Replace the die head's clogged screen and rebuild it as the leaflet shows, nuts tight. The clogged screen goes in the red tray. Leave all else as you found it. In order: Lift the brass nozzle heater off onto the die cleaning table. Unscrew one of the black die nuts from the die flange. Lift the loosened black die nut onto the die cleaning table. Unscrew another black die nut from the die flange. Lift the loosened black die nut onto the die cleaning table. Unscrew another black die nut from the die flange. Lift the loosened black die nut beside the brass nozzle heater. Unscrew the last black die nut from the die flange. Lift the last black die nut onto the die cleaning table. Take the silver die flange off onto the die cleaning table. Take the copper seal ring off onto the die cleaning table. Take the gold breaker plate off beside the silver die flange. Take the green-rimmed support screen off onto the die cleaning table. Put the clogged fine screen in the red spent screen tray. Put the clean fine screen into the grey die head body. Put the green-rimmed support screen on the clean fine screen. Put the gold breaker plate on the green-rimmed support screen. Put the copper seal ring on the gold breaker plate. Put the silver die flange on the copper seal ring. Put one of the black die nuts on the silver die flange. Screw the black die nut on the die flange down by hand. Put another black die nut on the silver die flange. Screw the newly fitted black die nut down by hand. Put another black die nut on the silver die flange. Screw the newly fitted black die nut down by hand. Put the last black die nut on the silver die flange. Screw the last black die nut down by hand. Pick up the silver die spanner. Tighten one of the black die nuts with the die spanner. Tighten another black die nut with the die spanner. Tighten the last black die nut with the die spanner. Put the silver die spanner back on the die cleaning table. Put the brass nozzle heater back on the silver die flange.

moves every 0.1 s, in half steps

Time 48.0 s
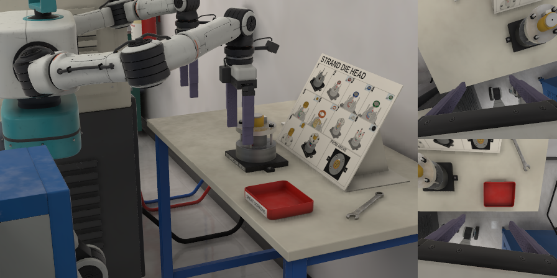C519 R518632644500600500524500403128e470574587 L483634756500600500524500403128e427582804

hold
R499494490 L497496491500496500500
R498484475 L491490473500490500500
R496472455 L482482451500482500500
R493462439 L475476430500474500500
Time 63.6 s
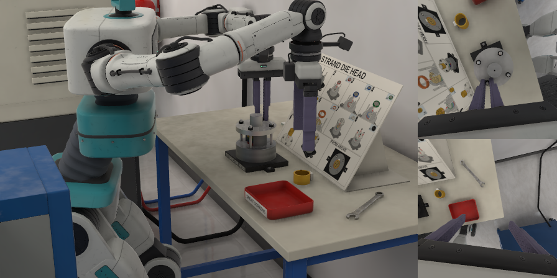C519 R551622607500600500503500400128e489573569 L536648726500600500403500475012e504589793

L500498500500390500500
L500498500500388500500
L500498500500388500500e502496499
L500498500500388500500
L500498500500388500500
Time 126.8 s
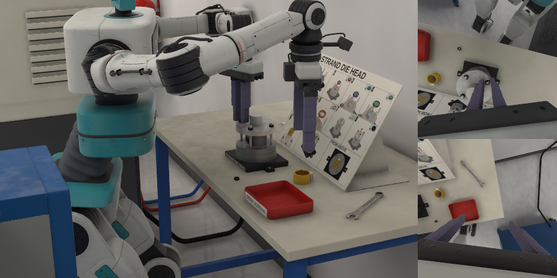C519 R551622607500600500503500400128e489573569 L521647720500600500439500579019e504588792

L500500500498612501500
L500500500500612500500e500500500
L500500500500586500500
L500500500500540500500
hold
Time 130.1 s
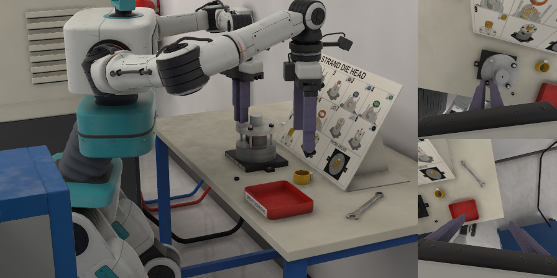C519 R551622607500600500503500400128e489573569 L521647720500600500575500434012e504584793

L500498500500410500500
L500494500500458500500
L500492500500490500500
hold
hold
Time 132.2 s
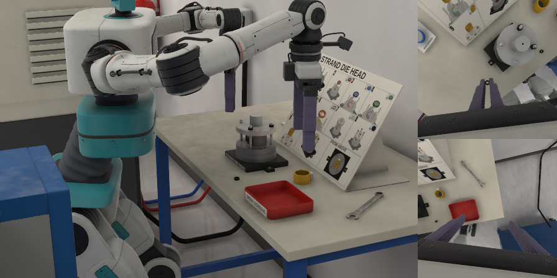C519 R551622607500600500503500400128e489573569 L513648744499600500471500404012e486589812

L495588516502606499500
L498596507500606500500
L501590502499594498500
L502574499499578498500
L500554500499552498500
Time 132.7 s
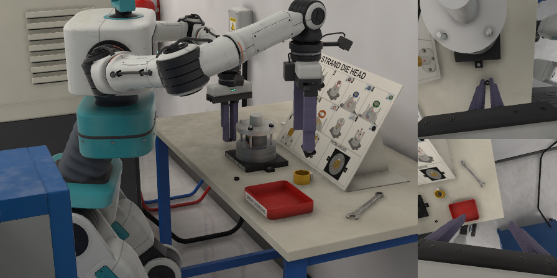C519 R551622607500600500503500400128e489574569 L513671745500600500409500459012e483598814

L500534500499524498500
L500516500500508500500
hold
L500502500500500500500
L500500500
hold
L500500500500500500510
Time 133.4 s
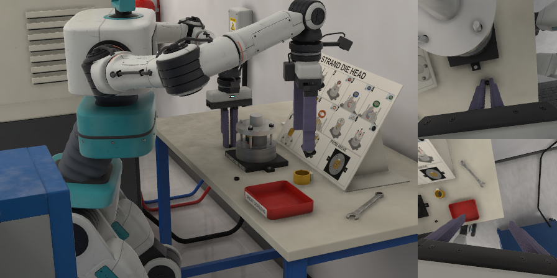C519 R551622607500600500503500400128e489574569 L513675745500600500406500466012e482600814

L500500500500500500507
hold
hold
L500492500500502500500
L500476500500508500500
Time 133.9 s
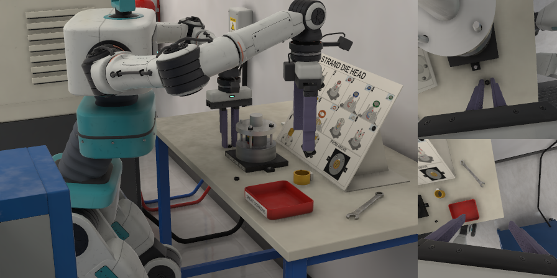C519 R551622607500600500503500400128e489574569 L513674745500600500406500466019e482600814

L500454500500528500500
L500432500500554500500e501464504
L501414497500574500500e503456503
L503400495500590500500
L504402486501598502500
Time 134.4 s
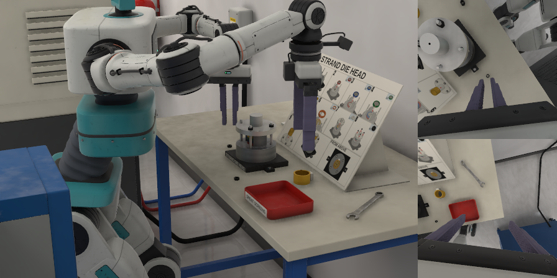C519 R551622607500600500503500400128e489573569 L513654745501600500402501521019e483590814

L508414474501600502500
L515430457500602500500
L520444441500602500500e557476450
L526462426500600500500e565478434
L532480412500600500500e569486421
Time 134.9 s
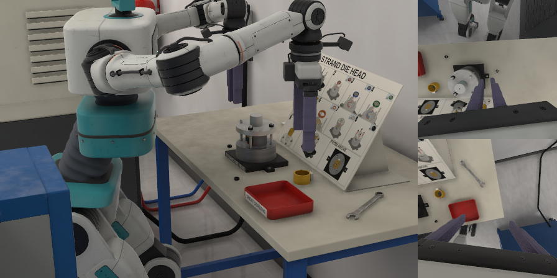C519 R551622607500600500503500400128e489573569 L518636731500600500462500593019e496583802

L534492400500600500500
L535498396499598498500
L531508408497590499500
L522524434497580499500
L515538461497560499500
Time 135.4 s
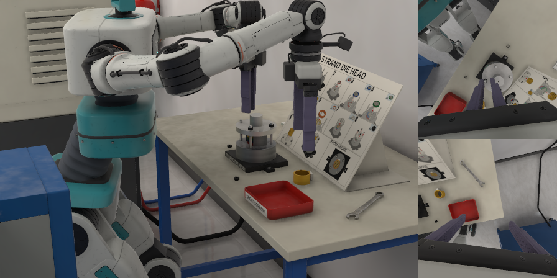C519 R551622607500600500503500400128e489573569 L526637707499600500548500588019e511584779

L508546485499534498500
L503546497499514498500
L500540500e497516509
L500528500e497508509
hold
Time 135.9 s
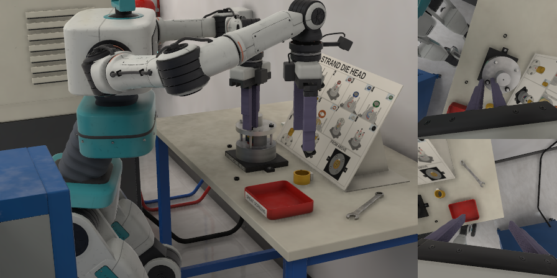C519 R551622607500600500503500400128e489574569 L527648705500600500562500579019e512589778

L500502500
hold
hold
L500500500500500500481
hold
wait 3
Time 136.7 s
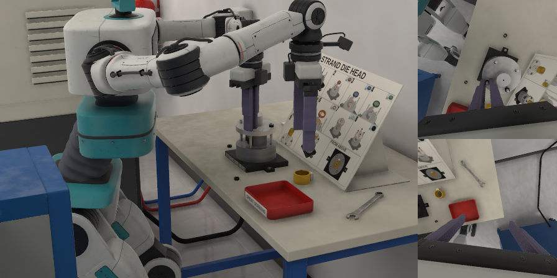C519 R551622607500600500503500400128e489574569 L527648705500600500561500579012e512589778

hold
L500500500500474500500
L500500500500428500500
L500500500500396500500
L500500500500386500500
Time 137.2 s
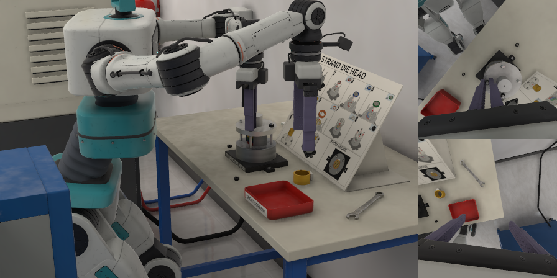C519 R551622607500600500503500400128e489574569 L527648705500600500519500598012e512590778

L500500500500384500500e500496500
L500500500500384500500
L500500500500384500500
L500500500500384500500
L500500500500386500500e499496504
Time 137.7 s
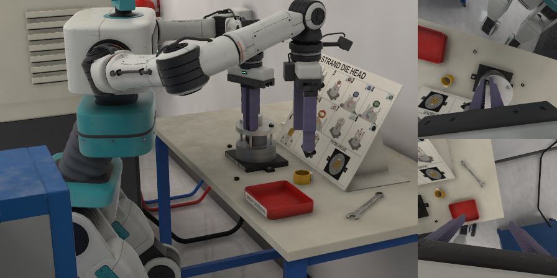C519 R551622607500600500503500400128e489573569 L527648705500600500420500560012e512590778

L500500500500386500500
L500500500500384500500
L500500500500384500500
L500500500500384500500e500496500
L500500500500384500500
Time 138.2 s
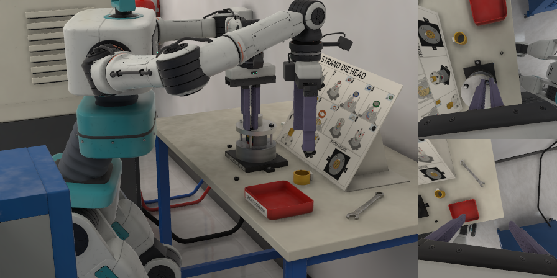C519 R551622607500600500503500400128e489573569 L527648705500600500410500456012e512589778

L500500500500386500500
L500500500500386500500
L500500500500384500500e499494504
L500500500500384500500
L500500500500384500500
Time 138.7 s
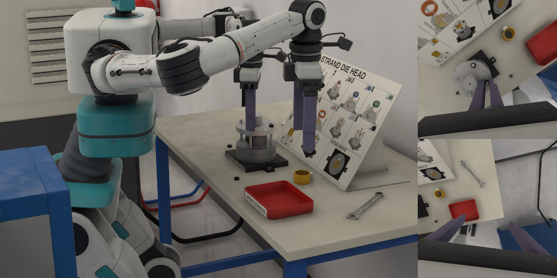C519 R551622607500600500503500400128e489573569 L527648705500600501499501400012e512588778

L500500500500384500500
L500500500500386500500
L500500500500386500500e499496504
L500500500500384500500
L500500500500384500500
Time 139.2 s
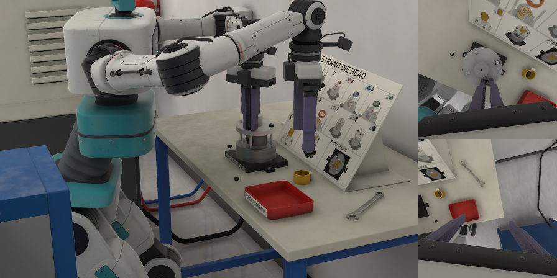C519 R551622607500600500503500400128e489573569 L527648705499600500589501454012e512588778

L500500500499412498500
L500500500499458498500
hold
hold
L500500500500500500510
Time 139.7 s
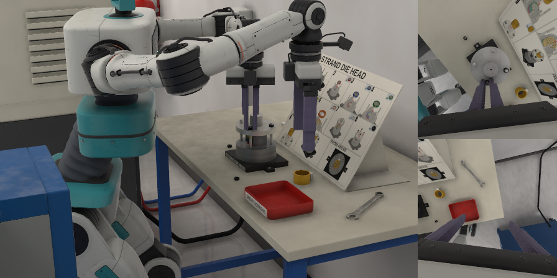C519 R551622607500600500503500400128e489573569 L527648705500600500600500493012e512589778

L500500500500500500507
hold
hold
L500500500500508500500
L500500500500550500500e502496499
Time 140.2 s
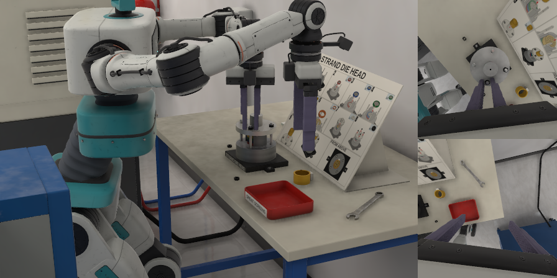C519 R551622607500600500503500400128e489573569 L527648705500600500599500486019e512589778

L500500500500594500500
L500500500500612500500
L500500500500614500500
L500500500500616500500e501496502
L500500500500616500500
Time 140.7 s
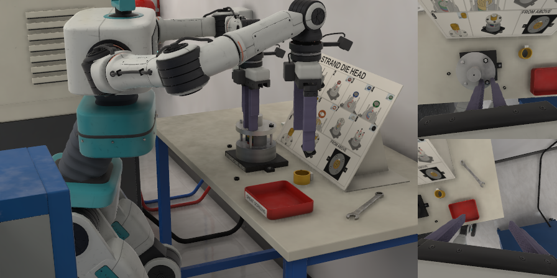C519 R551622607500600500503500400128e489573569 L527648705500600500535500406019e512589778

L500500500500616500500
L500500500500616500500
L500500500502614499500
L500500500502614499500e501496497
L500500500500616500500
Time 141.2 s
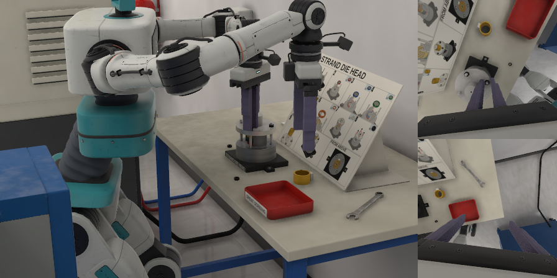C519 R551622607500600500503500400128e489573569 L527648705500600500432500427019e512589778

L500500500500616500500
L500502500500616500500
L500500500500616500500
L500500500500614500500e500496500
L500500500500614500500
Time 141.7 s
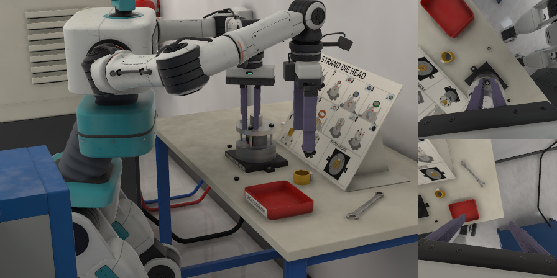C519 R551622607500600500503500400128e489573569 L527648705500600500404500528019e512589778

L500500500500616500500
L500500500500616500500
L500500500499616498500e500496500
L500500500499616498500
L500500500500616500500
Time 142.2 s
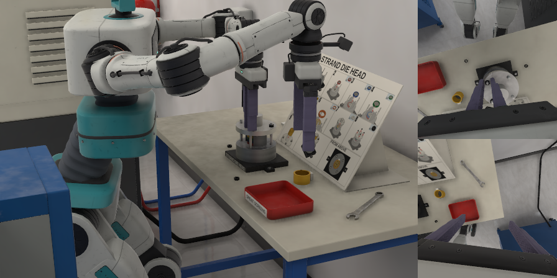C519 R551622607500600500503500400128e489574569 L527648705500600500483500598019e512589778

L500500500500616500500
L500500500500614500500
L500500500500614500500e500496500
L500500500500616500500
L500500500500608500500
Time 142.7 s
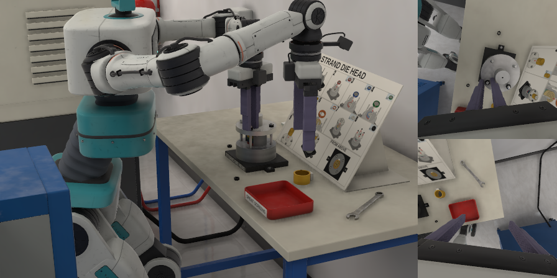C519 R551622607500600500503500400128e489573569 L527648705500600500580500560019e512590778

L500500500500566500500
L500500500500522500500
hold
L500500500
L500500500500500500481
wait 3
